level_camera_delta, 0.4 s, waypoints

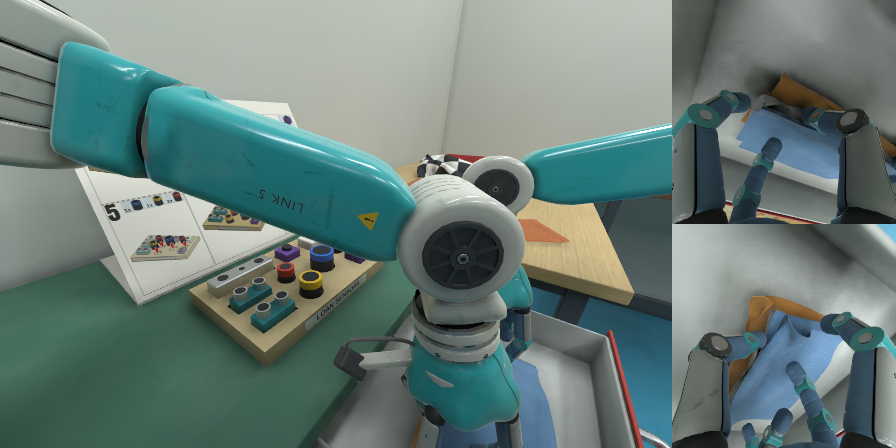R 198 280 251, 9 98 -18, 56 -20 -80, 29, tips 0 -30 124, 50 0 123, 0 12 123, -98 0 107. L 119 279 148, 21 98 -5, -62 17 76, 29, tips 0 30 123, 47 0 123, 0 -12 123, -95 0 110. Base. Head 0 22. Camera 1010, 0 38 93, 100 0 0

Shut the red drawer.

R499471502505500506499t500501500i500500500m500500500r500500499 L499471500505500507499t500500500i500500500m500500500r499500499 E500501
